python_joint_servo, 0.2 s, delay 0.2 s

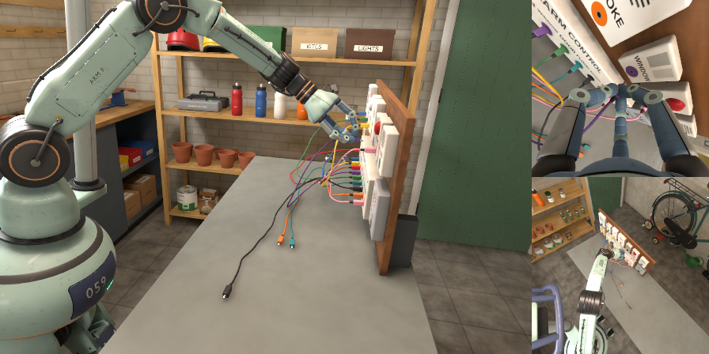R joints -45 32 82 111 -42 -29, 597 387 245, 79 -4 -62, 28 -87 40, 5, tips 0 -12 146, 4 2 145, -12 8 146. Torso joints 291. Base. Camera 563 -560 477, -19 91 -36, 98 21 3
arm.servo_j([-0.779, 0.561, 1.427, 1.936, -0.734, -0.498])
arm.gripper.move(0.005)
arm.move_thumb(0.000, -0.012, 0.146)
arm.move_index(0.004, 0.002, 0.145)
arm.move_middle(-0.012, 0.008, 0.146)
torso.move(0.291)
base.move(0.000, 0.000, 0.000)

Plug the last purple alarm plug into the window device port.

arm.servo_j([-0.756, 0.602, 1.371, 1.913, -0.712, -0.507])
arm.gripper.move(0.000)
arm.move_thumb(0.000, -0.006, 0.143)
arm.move_middle(-0.006, 0.000, 0.141)
